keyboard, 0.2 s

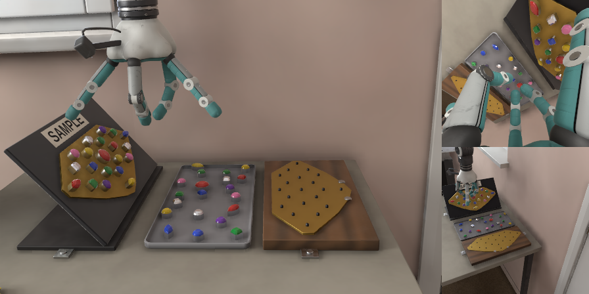R -123 180 726, 0 100 0, 13 0 99, 20, tips 0 -20 143, 112 -36 130, 10 13 143, -10 13 143, -112 -36 130. Base. Camera 1100, -2 31 95, 100 5 0

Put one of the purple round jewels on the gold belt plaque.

> d3 f2 s1 x10 thumb 0 16 -8 index -4 0 3 middle -9 -12 -7 ring 9 -12 -7 little 4 0 3 B 36 -24 0.0
